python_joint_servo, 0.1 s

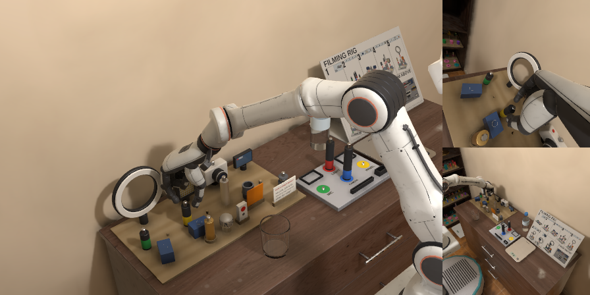R joints -13 26 93 16 31 -43, 716 218 900, -1 0 -100, 86 51 -1, 21, tips 22 37 176, 22 96 178, 9 62 105, -14 57 93, -30 55 84. Torso joints 442. Base. Camera -320 829 1862, 67 -49 -55, -62 -78 -7
arm.servo_j([-0.233, 0.460, 1.630, 0.272, 0.539, -0.751])
arm.gripper.move(0.021)
arm.move_thumb(0.022, 0.037, 0.176)
arm.move_index(0.022, 0.096, 0.178)
arm.move_middle(0.009, 0.062, 0.105)
arm.move_ring(-0.014, 0.057, 0.093)
arm.move_little(-0.030, 0.055, 0.084)
torso.move(0.442)
base.move(0.000, 0.000, 0.000)

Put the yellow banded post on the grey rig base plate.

arm.servo_j([-0.231, 0.480, 1.651, 0.336, 0.491, -0.792])
arm.gripper.move(0.010)
arm.move_thumb(0.022, 0.048, 0.174)
arm.move_index(0.023, 0.086, 0.176)
arm.move_middle(0.009, 0.062, 0.101)
arm.move_ring(-0.014, 0.058, 0.089)
arm.move_little(-0.030, 0.056, 0.081)
